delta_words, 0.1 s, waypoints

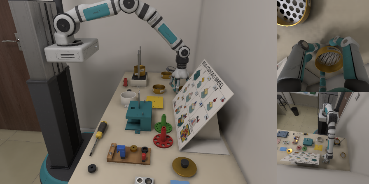R 264 496 1059, 0 100 0, 99 0 -11, 111, tips 0 -26 147, 39 -13 147, 48 66 147, -49 66 147, -39 -13 147. Base. Camera 525, 0 44 90, 100 1 0

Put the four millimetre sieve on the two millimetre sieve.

R right 0 ccw 1 close 17t500512499i492503501m496494501r505494500l508503501 B500500500
